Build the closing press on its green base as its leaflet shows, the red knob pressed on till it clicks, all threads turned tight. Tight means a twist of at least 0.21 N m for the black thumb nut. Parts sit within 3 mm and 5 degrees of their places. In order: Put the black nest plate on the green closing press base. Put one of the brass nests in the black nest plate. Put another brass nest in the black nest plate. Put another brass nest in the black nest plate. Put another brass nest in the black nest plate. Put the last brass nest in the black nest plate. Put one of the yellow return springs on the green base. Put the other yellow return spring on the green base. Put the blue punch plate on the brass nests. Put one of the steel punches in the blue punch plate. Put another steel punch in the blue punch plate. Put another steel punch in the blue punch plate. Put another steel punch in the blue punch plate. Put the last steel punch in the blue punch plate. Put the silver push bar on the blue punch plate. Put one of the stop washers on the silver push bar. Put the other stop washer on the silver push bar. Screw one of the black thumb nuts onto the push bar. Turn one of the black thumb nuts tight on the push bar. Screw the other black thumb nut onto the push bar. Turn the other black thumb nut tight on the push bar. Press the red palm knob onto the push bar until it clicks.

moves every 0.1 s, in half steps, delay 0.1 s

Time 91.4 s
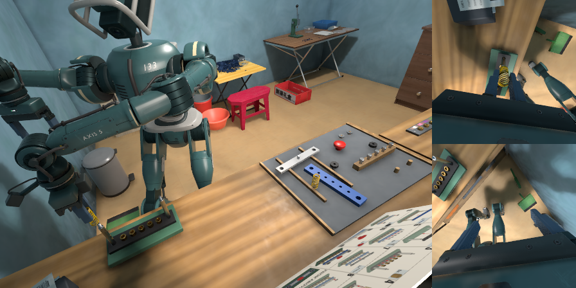C537 R355585385500600501400500507110e296542429 L400615335498600499455500589022e468554371

L502520501
L500520500
L500522500
L498530499
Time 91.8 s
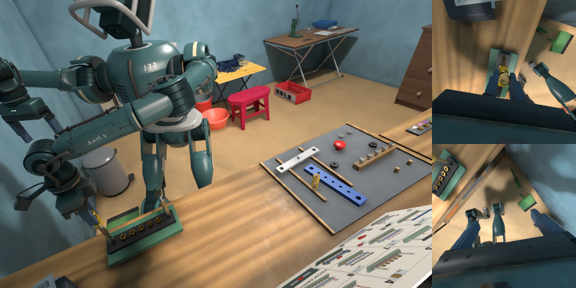C537 R355585385500600501400500507110e296542429 L401620335498600499455500589022e467556371

L498536499
L500546500
L500554500
L498558499
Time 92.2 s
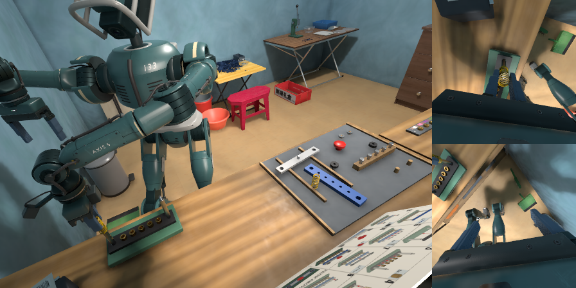C537 R355585385500600501400500507110e296542429 L401628335498600499455500589022e467561370

L497556501
L497546501
L497536501e495516502
L497526501e495508502
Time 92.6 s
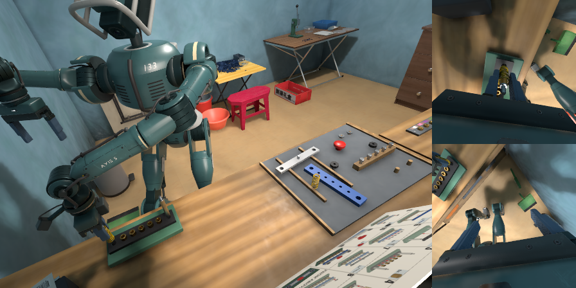C537 R355585385500600501400500507110e296543429 L400640335498600500455500589022e465567371

L497516501
L497508501
hold
hold
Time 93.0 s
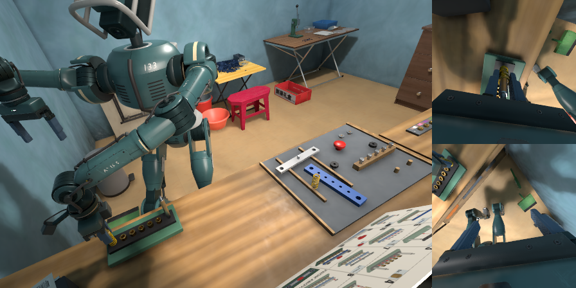C537 R355585385500600501400500507110e296542429 L400642335498600499455500589022e465568371

hold
L500500500
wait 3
L500500500500500500510
hold
hold
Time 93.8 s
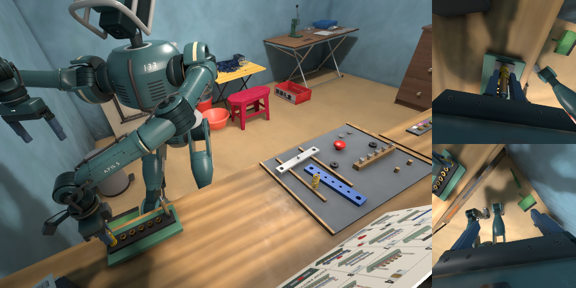C537 R355585385500600501400500507110e296542429 L400642335498600499455500589029e465568371

hold
L500498500
L500482500
L500460500
L504434502
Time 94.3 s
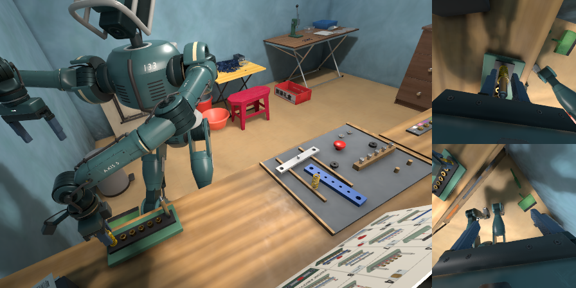C537 R355585385500600501400500507110e296542429 L400640335498600499455500589032e466566371

L511414505500500500503
L537414509e554444496
L567426517e577442497
L592452523
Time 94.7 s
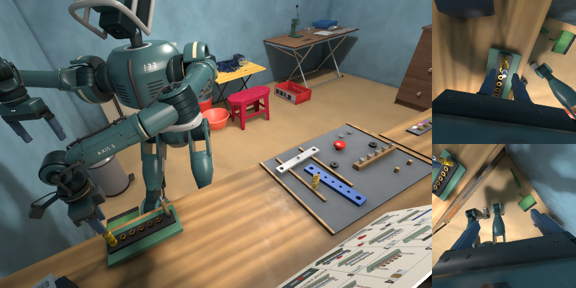C537 R355585385500600501400500507110e296542429 L406623336498600499455500589035e476555370

L604478526
L610496526
L610506528e608492521
L610512528e601492529
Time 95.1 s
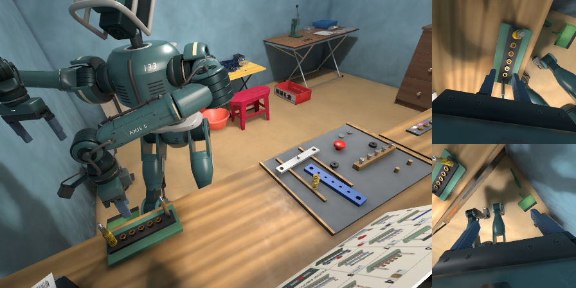C537 R355585385500600501400500507110e296542429 L428618342498600498455500589035e500551373

L611512529
L611512529
L610510528
L611510529
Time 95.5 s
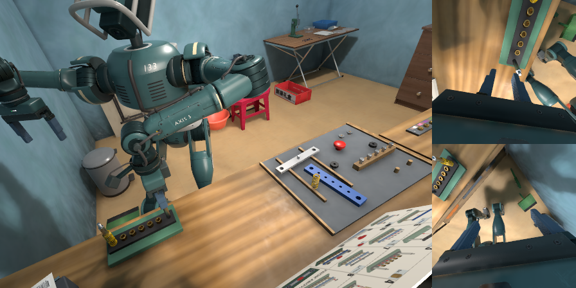C537 R355585385500600501400500507110e296543429 L454621348498600498455501589035e521552382

L610510528503502499500e586504564
L608510527
L610510528
L610510528
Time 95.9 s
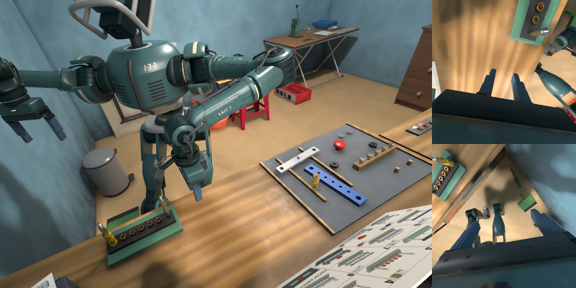C537 R355585385500600501400500507110e296543429 L474622354498600499456500590035e539554397

L608508527
L610510528
L607510529
L609510530
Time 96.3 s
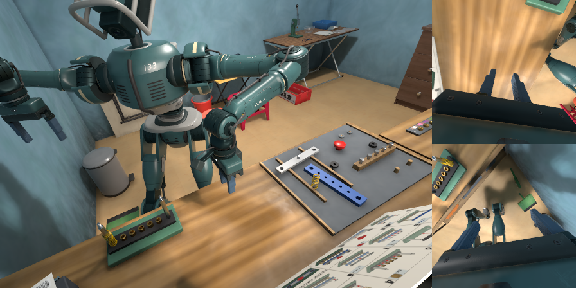C537 R355585385500600501400500507110e296543429 L500625360498600499456500590035e551559416

L610510528
L608510527
L610508528
L608508527
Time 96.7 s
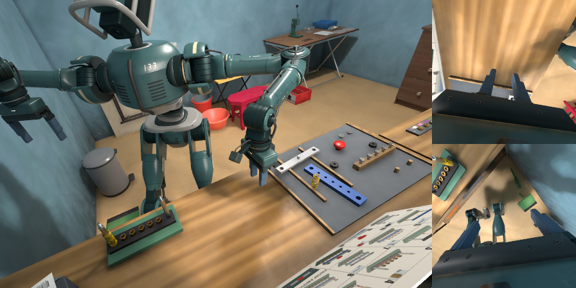C537 R355585385500600501400500507110e296543429 L524627366499600499456501590035e557564435

L608510527
L608510527
L610510526e499518549
L604514526e499518539
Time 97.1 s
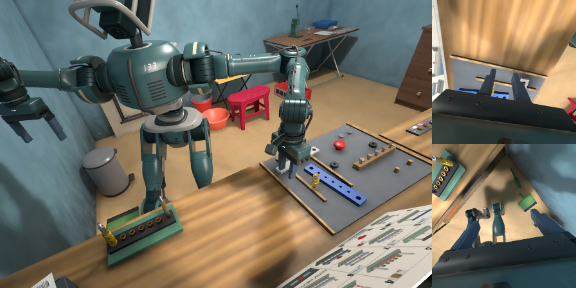C537 R355585385500600501400500507110e296543429 L544628371499600499456501590035e558567447

L594518524e498514525
L577522519
L559528514
L537530511
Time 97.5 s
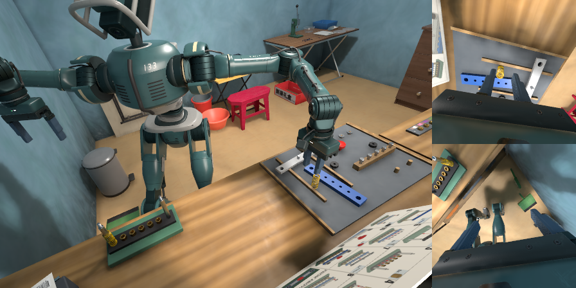C537 R355585385500600501400500507110e296542429 L563632376499600499456501590035e557569452

L519528506
L506520502
hold
L499500497
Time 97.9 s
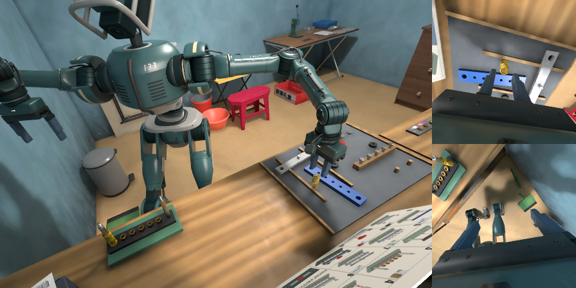C537 R355585385500600501400500507110e296542429 L567638377499600499456501590035e557569451

hold
hold
hold
L498514499500502500500
L496530498
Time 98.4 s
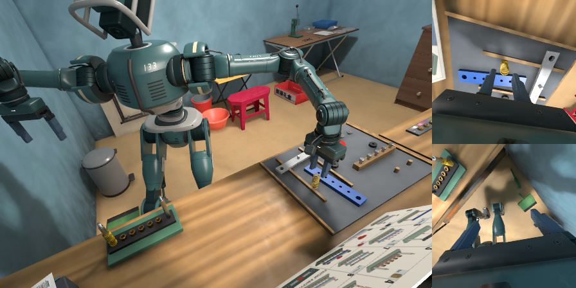C537 R355585385500600501400500507110e296542429 L567638377499600498456501590035e557569451

L498538499
L500536500501500498500
L500532500
L500526500
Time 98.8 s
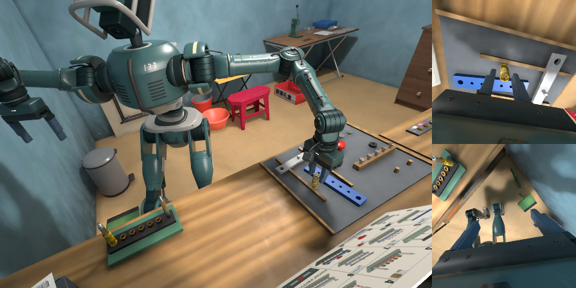C537 R355585385500600501400500507110e296542429 L566646376500600499457501590035e558568448

L500516500
hold
L500500500
L500498500500500500478
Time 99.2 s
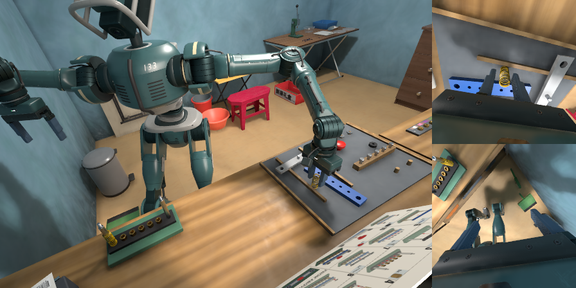C537 R355585385500600501400500507110e296542429 L566648376500600499456501590035e558568448

hold
L500500500
hold
hold
